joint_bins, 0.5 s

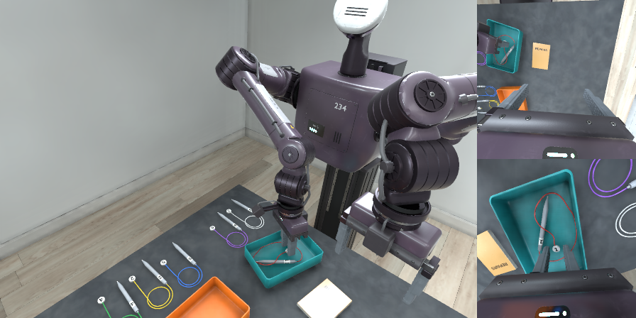R joints 115 -6 -119 97 -50 19 37, 394 110 25, 1 10 -99, -37 -92 -10, 26. L joints 153 41 -146 93 -83 42 121, 483 343 251, 0 0 -100, 0 100 0, 110. Torso joints 678. Camera 849 425 658, -55 -64 -54, -76 65 1

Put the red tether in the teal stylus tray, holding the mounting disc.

166 148 154 139 108 165 128 61 128 128 128 128 128 128 128 255 128
